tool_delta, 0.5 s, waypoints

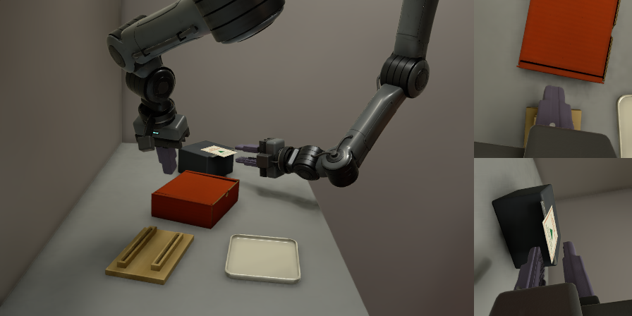R 37 388 1264, -80 12 59, -10 -99 7, 24. L -119 333 967, 13 91 40, 95 0 -31, 0. Base. Camera 475, 2 30 95, 100 -6 0

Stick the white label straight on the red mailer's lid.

R500496535491499500500 L500500500500500500500 B500500500
